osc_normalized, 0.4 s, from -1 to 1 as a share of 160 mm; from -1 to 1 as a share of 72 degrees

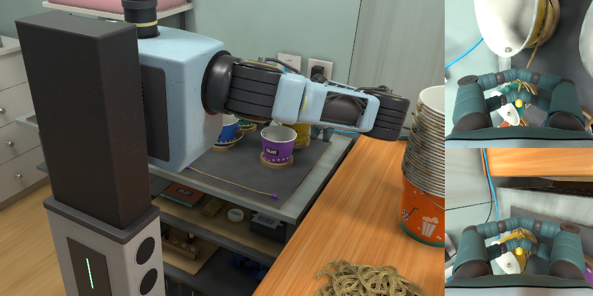R 608 -226 100, 61 -3 -79, -79 -6 -61, 0, tips 19 -4 110, 19 7 111, -19 7 110, -19 -7 110. L 609 -29 101, 61 3 -79, -79 -6 -61, 0, tips 19 4 110, 19 -7 111, -19 -6 110, -19 7 109. Base. Camera -574 -552 707, 75 44 -50, 51 -86 1

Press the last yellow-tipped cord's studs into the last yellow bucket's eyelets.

[0.178, 0.013, -0.085, 0.000, 0.039, -0.005, 1.00, 0.000, 0.000, 0.000, 0.000, 0.000, 0.000, 0.000, 0.000, 0.000, 0.000, 0.000, 0.000, 0.166, -0.032, -0.056, 0.006, 0.029, -0.004, 1.00, 0.000, 0.000, 0.000, 0.000, 0.000, 0.000, 0.000, 0.000, 0.000, 0.000, 0.000, 0.000, 0.000, 0.000, 0.000]
